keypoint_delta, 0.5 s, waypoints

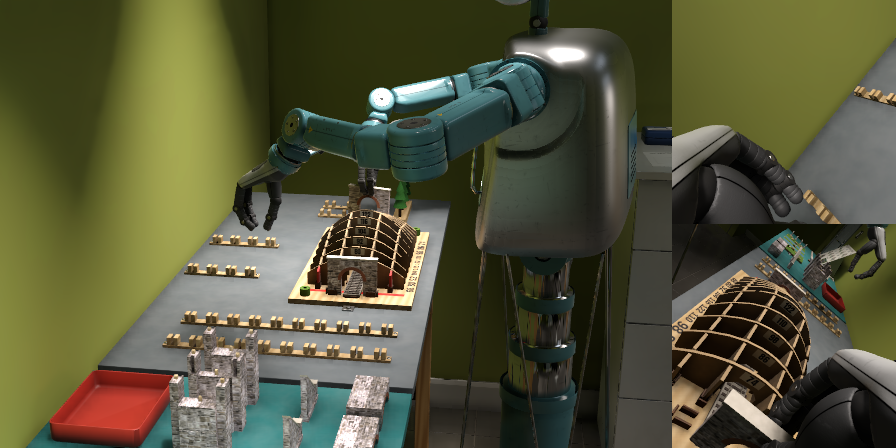R 81 709 2434, -2 100 -3, -38 -3 -92, 5, tips 14 35 124, 23 55 126, 7 55 125. L -148 614 1880, 0 100 0, 94 0 -35, 14, tips 15 -32 124, 24 -62 125, 7 -61 126. Base. Camera 817, 0 31 95, 100 0 0

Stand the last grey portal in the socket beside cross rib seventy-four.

R516504467496500496509500502t503516494i498491497m499492496 L500500500504500498496500501t500500500i500500500m500500500 B500500500
